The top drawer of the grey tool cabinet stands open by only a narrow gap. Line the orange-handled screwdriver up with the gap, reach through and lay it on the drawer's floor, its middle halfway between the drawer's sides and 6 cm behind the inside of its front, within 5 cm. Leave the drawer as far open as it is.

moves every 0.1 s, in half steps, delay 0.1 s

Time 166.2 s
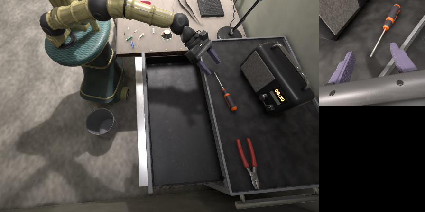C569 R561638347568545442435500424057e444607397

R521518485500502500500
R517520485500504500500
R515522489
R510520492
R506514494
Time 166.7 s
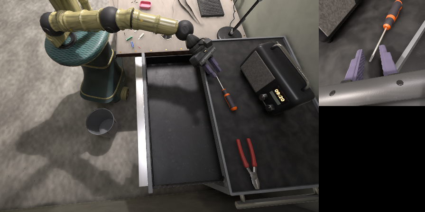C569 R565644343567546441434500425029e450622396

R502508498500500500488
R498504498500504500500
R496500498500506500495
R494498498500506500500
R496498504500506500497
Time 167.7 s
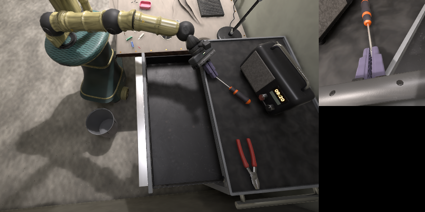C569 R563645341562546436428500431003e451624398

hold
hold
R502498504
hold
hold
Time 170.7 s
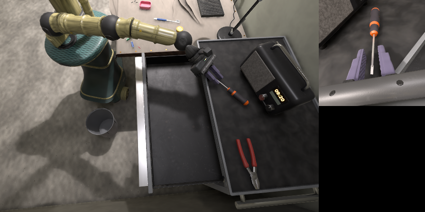C569 R567645335572541444439500421012e450627391

R492500496500508500488
R490500496500508500500
R488500493500508500500
R492498494500506500500
hold
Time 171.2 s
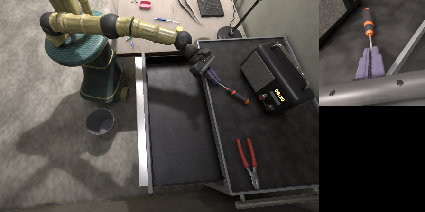C569 R565645334569540440434500425003e450625392

R500500500
hold
R500498504
hold
R498498498
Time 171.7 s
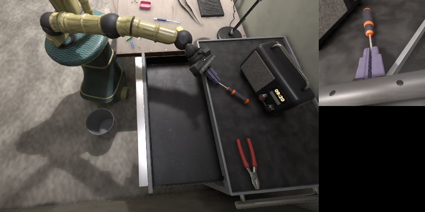C569 R565645335569541440434500425003e450625393

R498500494
R498500496
R498494498
R496488498500502500500
R488474497500506500500
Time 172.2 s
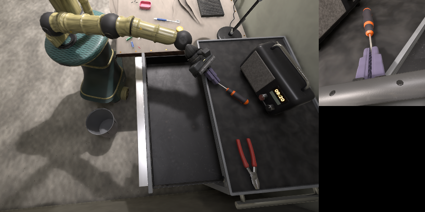C569 R564644334568541439433500426003e449625392

R476460495500510500500
R458450492500518500500
R441450485500526500500
R427456481498532500500
R419468476498536500500
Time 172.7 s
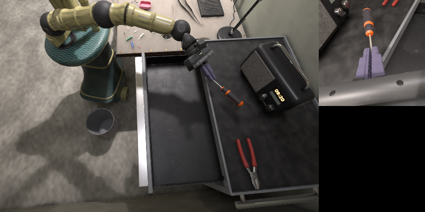C569 R554634331558541429422500437003e446613394

R415488474500538500500
R411510474500538502500
R407530474500538502500
R405546476500540500500
R409552478500538500500
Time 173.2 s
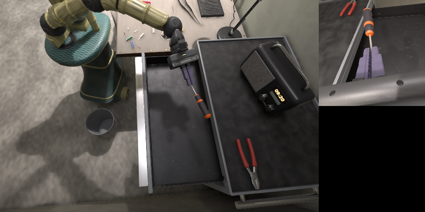C569 R527636323526540412404500471003e439598401

R417550480500534502500e496494502
R431540485500528502500e498498496
R454528490500518500500
R478514497500510500500
R492504500
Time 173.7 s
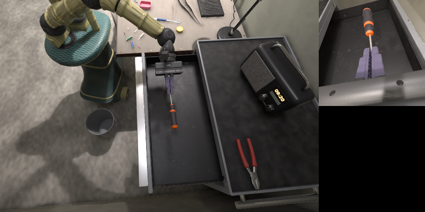C569 R512645320507540409400500493003e439597401

hold
hold
R500500500498500500500
hold
R498500500
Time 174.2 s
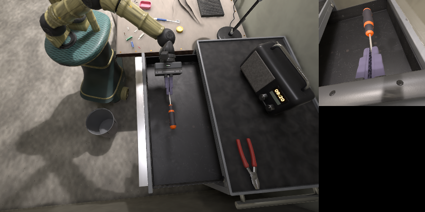C569 R512646320506540409400500493003e439597401

R498498500
R498504500
R496518500
R492540500
R488562501
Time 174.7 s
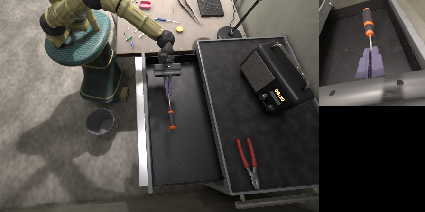C569 R510650320506540409400500493003e439598401

R486576503
R486580503
R488570501500498500500
R490554500
R494532504
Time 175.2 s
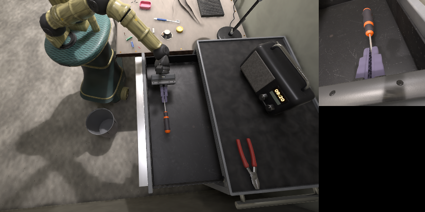C569 R507668320507540409400500492003e443603401

R498518506
R498508498
R496502494
R496498496
hold
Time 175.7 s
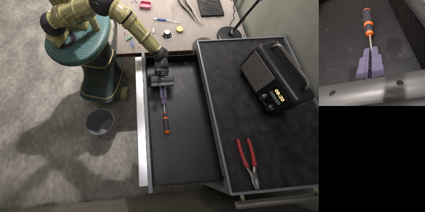C569 R507672320507540409400500492003e444605402

hold
hold
hold
R504498506
R504498508
hold
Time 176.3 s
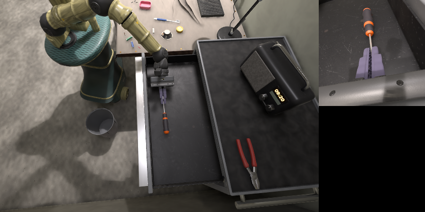C569 R507672320507540409400500492003e444605402

R500498500
hold
R500498500500500500535
hold
hold
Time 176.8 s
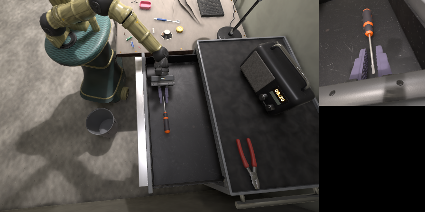C569 R507672321507540409400500492028e444605402

hold
hold
R500492504
R500480506500500500509
R501454514
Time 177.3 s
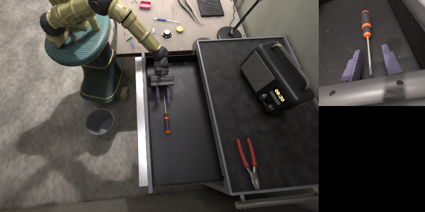C569 R507670321507540409400500492039e443603402

R505432518500500500523
R507412516
R509402514500500500513
R511400513
R512406511500500500505
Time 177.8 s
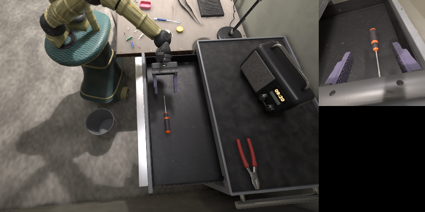C569 R509647325507540409400500492075e437593405

R508428506
R504454504
R502478502
hold
hold
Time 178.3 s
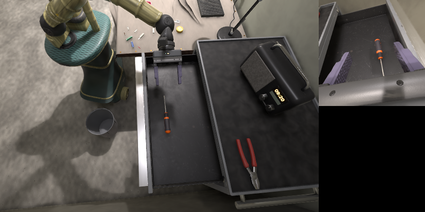C569 R510636326507540409400500492080e435590405

hold
hold
hold
R502500502
R498500498
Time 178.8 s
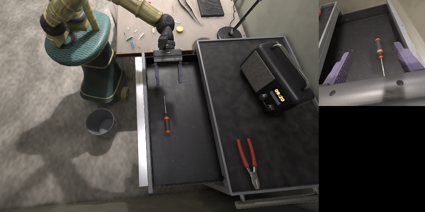C569 R511636327507540409400500492080e435590405

hold
R498500498
hold
hold
hold
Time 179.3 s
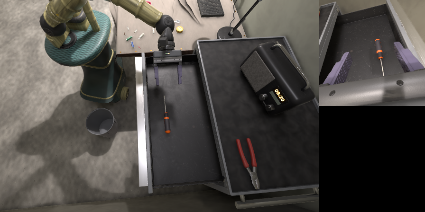C569 R510636326507540409400500492080e435591405

hold
R502498504
hold
hold
hold
hold
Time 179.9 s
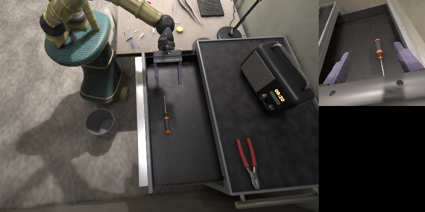C569 R510636326507540409400500492080e435591405

hold
hold
hold
hold
R502500502
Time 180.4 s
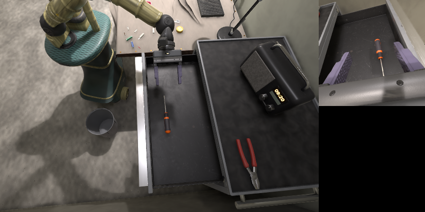C569 R510636326507540409400500492080e435591405

hold
hold
hold
R498500498
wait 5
R496500496
hold
hold
R500498500
hold
hold
hold
R502500504
done
